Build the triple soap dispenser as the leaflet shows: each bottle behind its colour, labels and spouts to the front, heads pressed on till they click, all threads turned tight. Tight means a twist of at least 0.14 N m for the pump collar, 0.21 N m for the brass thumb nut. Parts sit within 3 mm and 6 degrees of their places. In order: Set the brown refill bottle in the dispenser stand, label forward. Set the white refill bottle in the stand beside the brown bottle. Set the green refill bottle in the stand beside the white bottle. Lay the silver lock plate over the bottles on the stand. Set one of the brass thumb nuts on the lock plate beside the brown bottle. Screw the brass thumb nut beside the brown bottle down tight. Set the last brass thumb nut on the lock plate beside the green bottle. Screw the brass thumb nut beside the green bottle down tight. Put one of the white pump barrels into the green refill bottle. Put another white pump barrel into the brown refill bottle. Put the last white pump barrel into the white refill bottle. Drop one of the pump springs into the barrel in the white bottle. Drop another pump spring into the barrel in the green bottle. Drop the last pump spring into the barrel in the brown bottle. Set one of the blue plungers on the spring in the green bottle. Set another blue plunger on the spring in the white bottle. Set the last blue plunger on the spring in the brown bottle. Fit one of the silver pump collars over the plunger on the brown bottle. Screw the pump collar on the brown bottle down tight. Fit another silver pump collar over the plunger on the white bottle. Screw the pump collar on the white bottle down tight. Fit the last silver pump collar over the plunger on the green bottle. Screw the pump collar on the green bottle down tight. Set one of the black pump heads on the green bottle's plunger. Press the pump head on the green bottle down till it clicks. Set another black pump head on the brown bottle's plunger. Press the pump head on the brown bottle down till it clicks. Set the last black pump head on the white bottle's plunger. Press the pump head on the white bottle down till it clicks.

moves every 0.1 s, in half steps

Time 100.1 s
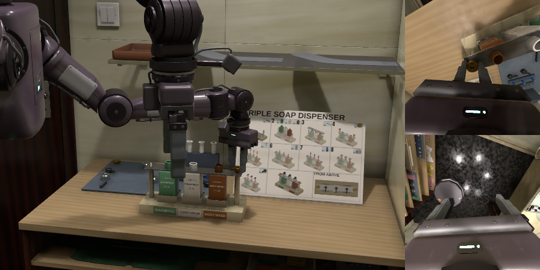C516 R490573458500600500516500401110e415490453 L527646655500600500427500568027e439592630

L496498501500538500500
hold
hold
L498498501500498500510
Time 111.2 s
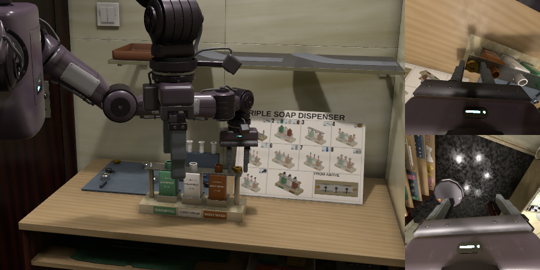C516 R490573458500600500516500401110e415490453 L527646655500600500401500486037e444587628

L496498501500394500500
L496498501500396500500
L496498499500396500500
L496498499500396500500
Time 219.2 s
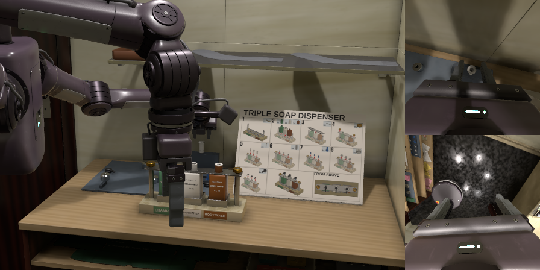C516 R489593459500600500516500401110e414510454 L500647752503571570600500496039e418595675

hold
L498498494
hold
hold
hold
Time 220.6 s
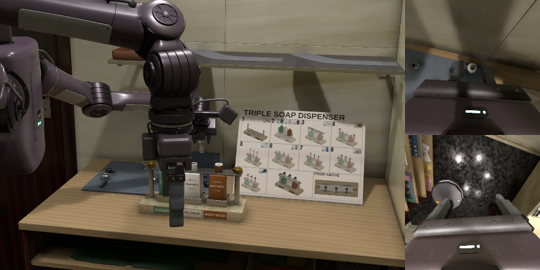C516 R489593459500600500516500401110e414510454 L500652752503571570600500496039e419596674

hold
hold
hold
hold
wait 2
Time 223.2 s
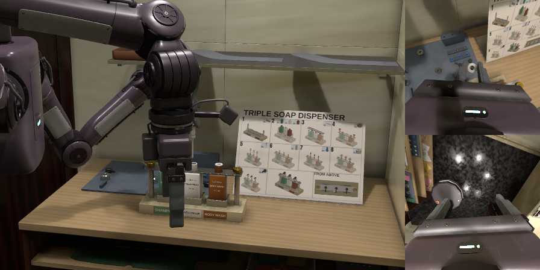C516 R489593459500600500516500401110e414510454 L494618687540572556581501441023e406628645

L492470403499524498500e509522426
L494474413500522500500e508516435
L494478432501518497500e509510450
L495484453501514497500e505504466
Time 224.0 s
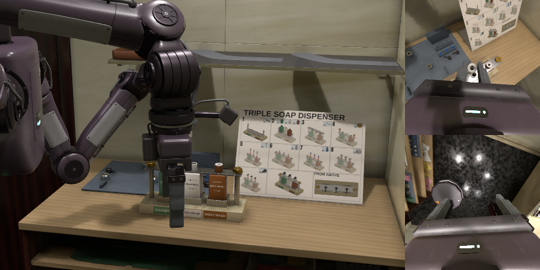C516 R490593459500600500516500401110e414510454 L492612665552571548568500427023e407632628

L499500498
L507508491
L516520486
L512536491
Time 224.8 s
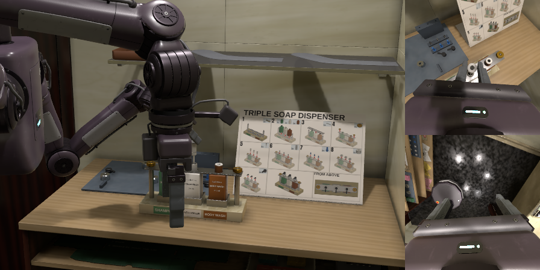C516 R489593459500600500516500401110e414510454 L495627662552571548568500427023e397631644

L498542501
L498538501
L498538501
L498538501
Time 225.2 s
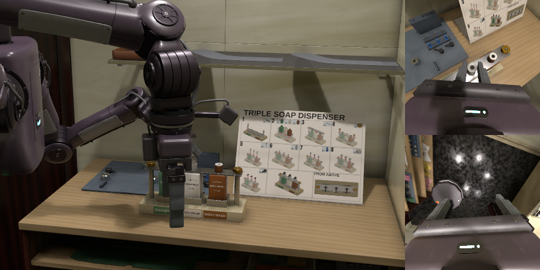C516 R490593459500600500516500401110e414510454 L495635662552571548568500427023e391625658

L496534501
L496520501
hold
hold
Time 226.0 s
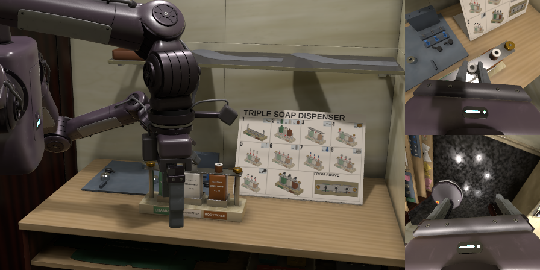C516 R489593459500600500516500401110e414510454 L495641662552571548568500426023e390621664

hold
hold
hold
L498496501
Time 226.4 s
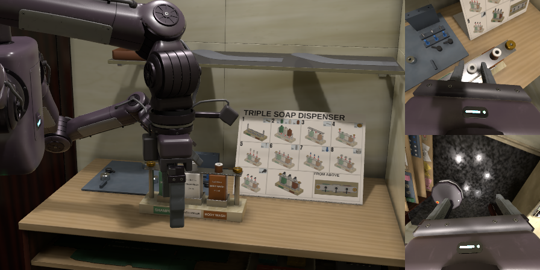C516 R490593459500600500516500401110e414510454 L495641662551572547567500426039e390621664

hold
hold
hold
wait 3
L497498503
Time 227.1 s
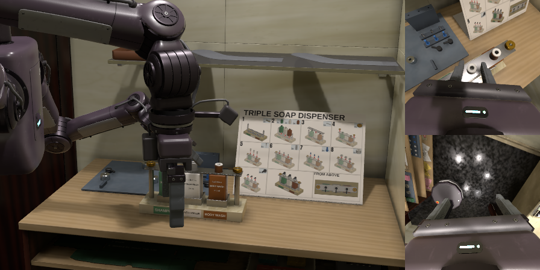C516 R490593459500600500516500401110e414510454 L495641662551572547567500426039e390621664

hold
hold
hold
L498486505499498498500
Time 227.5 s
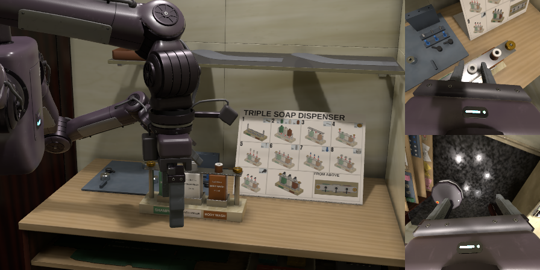C516 R489593459500600500516500401110e414510454 L495641663551572547568500426039e390621664

L498474511497496499500
L494480530494492502500
L491494552492486503496
L489516574491480503500
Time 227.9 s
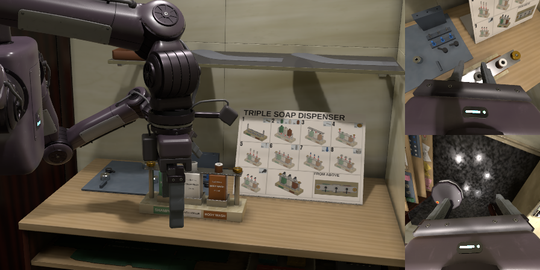C516 R489593459500600500516500401110e414510454 L494638671547574548573497432039e392627655

L488530590487476505492
L487538598487474505500
L486544597489472506496
L485544597491470505500
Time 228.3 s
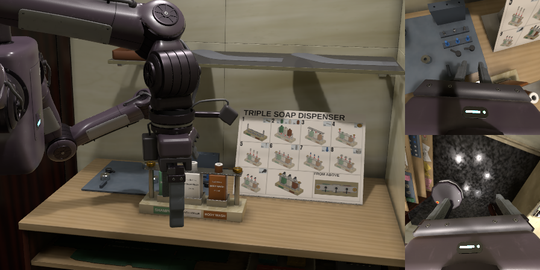C516 R490593459500600500516500401110e414510454 L492648693533581549586496449027e393625657

L486544595491472503497
L486544595491472505500
L486544595493470505500
L486544595495470504500
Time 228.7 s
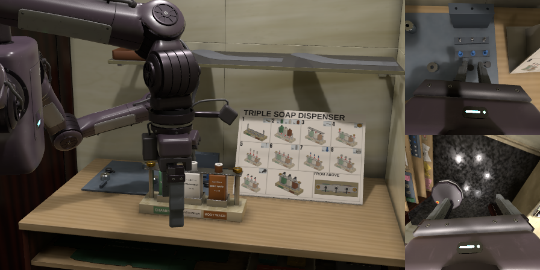C516 R489593459500600500516500401110e414510454 L489658714518585549596496471024e396619665

L486544595495472504500
L488542590497472503500
L489538581497474503500
L489528564499480503500
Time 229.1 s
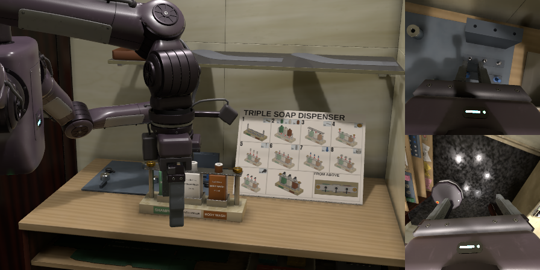C516 R490593459500600500516500401110e414510454 L486668734505587549600499491024e403611671

L491518546501486502500
L495508521
hold
hold
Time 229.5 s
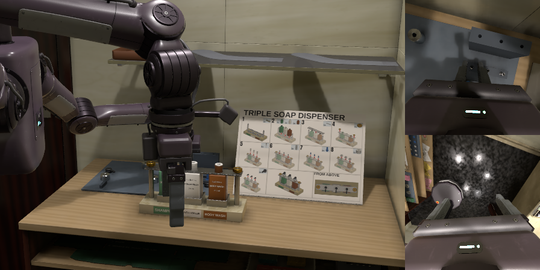C516 R489593459500600500516500401110e414510454 L486670738503587549600499495024e406608672

L499498498
hold
L499500498500498500500
L497508499
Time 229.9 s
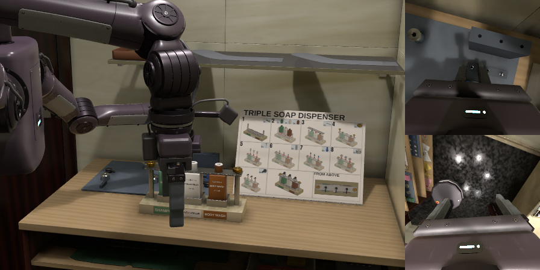C516 R489593459500600500516500401110e414510454 L486670738502587549600499496024e406608672

L498518501
L498522501
L497520499
L497512499
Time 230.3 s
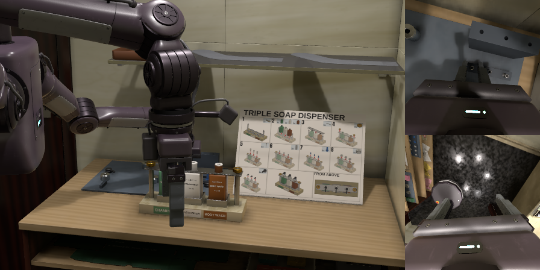C516 R489593459500600500516500401110e414510454 L486675738502587549600500496024e407608671

hold
hold
L497498499500502500484
hold
hold
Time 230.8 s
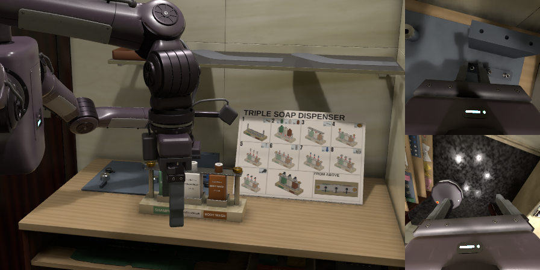C516 R489593459500600500516500401110e414510454 L486675738503587549600500495014e407608671

hold
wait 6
L499498496
hold
hold
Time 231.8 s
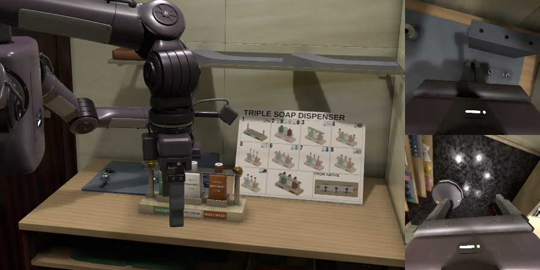C516 R489593459500600500516500401110e414510454 L486675738503587549600500495008e407608671

hold
L497480497
L498464494e495506498
L499456481500504500500
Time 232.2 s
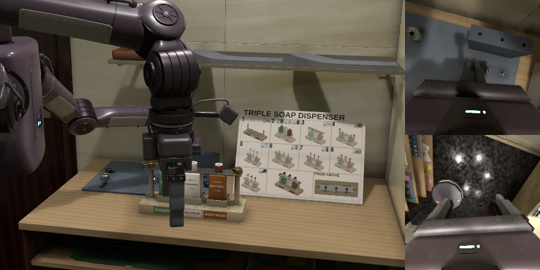C516 R489593459500600500516500401110e414510454 L486670737503587549600500495008e406609671

L499452462498510501500
L502450442496516501500
L503450422496522501500
L502454412496524501500
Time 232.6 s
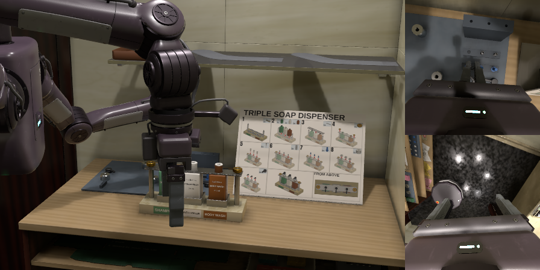C516 R489593459500600500516500401110e414510454 L487659723509588547598500481008e402615668

L502458408496526501500
L504460405498526501500
L503460403498528501500
L503462403498528501500
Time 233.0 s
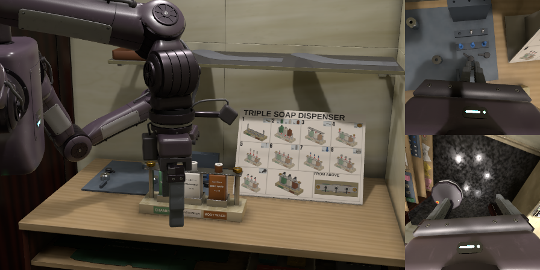C516 R489593459500600500516500401110e414510454 L488650702518589543592500461008e404624654

L505462404498526501500e526534409
L505460404500526500500e520528410
L503462403500526500500e515520413
L504462405502526499500e515514418
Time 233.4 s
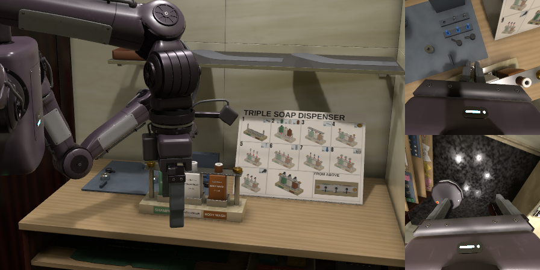C516 R490593459500600500516500401110e414510454 L489642681527588538582499443008e408631634

L504462407501526497500e506510430
L502464412501524497500e498506443
L501468421502522499500
L501476440502518499500
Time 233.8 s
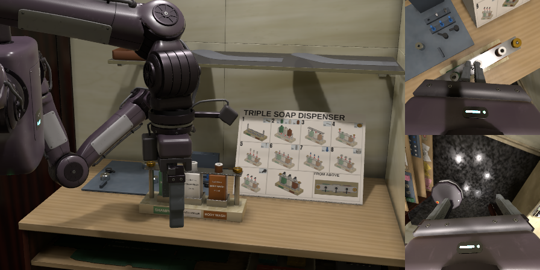C516 R489593459500600500516500401110e414510454 L490634662535587534571500429008e408633619

L502482459502512499500
L501490478
L498498494499502498500
L497500503
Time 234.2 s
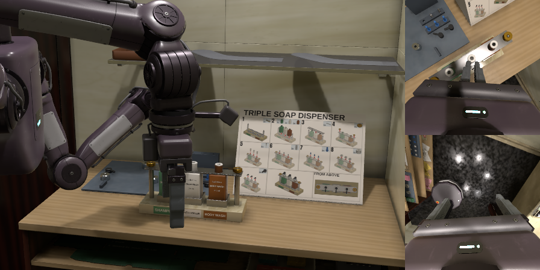C516 R490593459500600500516500401110e414510454 L490633657537587534568500426008e408633615

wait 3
L499500503
hold
hold
L497498503
hold
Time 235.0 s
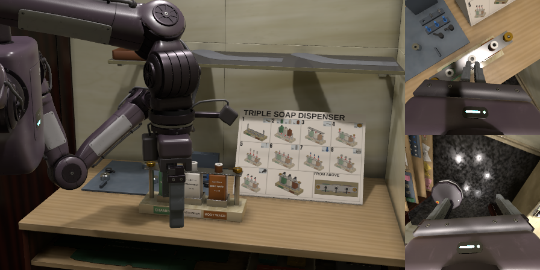C516 R490593459500600500516500401110e414510454 L491633658537587533568499427008e408633615

hold
L509506512
L521512522501500502500
L521514522
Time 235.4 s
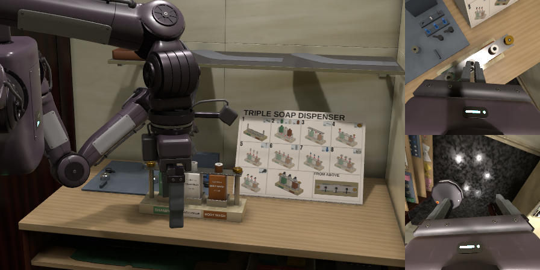C516 R489593459500600500516500401110e414510454 L494635661536587534568501427008e409632619

L515514518
L506514511
L499512504
L496516501
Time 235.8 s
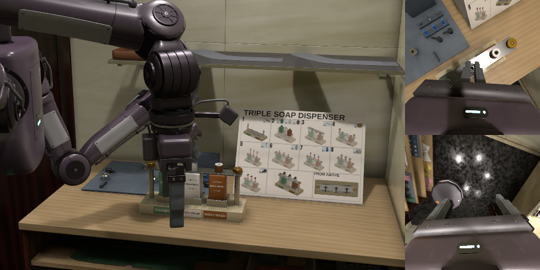C516 R489593459500600500516500401110e414510454 L495638662536587534568500427008e409632624

L496518501
L498512501498500501500
hold
hold
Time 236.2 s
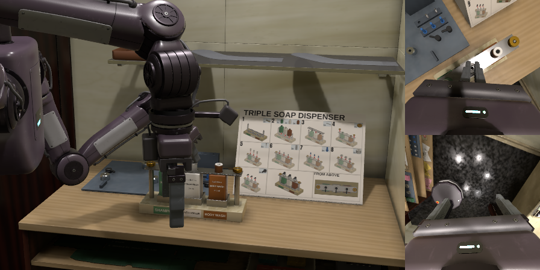C516 R490593459500600500516500401110e414510454 L495640662536587533568500427008e407633625

L496498501
hold
hold
hold
L497498503
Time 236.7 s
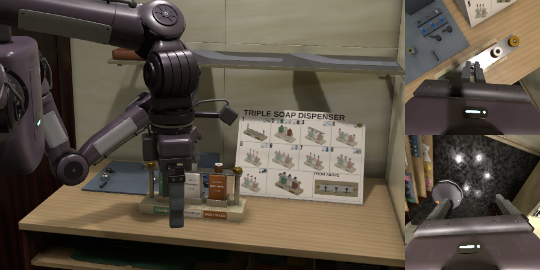C516 R489593459500600500516500401110e414510454 L495640662536587533568500427008e407633625

hold
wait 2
L496500501500500500516
hold
hold
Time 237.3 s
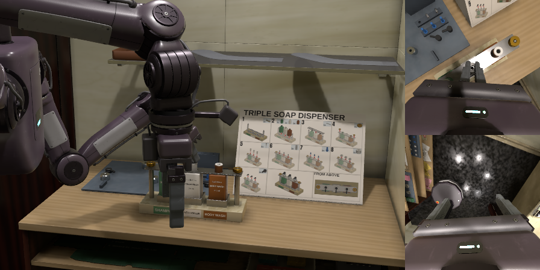C516 R490593459500600500516500401110e414510454 L495640662536587533568500427017e407633625

L499498503
hold
hold
hold
hold
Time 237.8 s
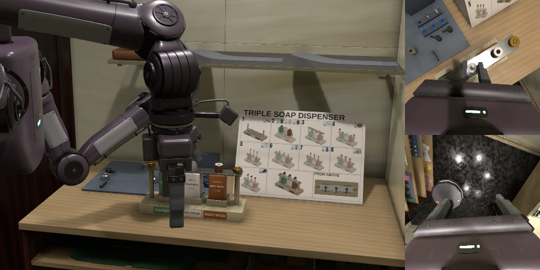C516 R490593459500600500516500401110e414510454 L495640663536587533568500427024e408633625

L496488508
L499480520500498500500
L499488539500496500500
L501504559499494498500
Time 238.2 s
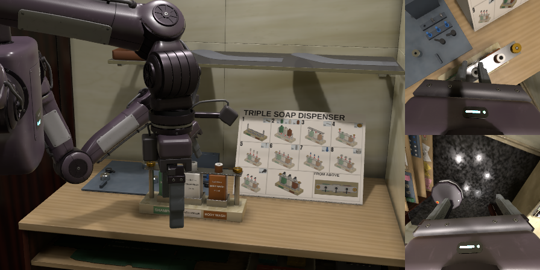C516 R490593458500600500516500401110e414510454 L495638669535587534569500428024e410632625

L501520578499492498500
L501532589500492500500
L500540592500492500500
L500542592500490500500
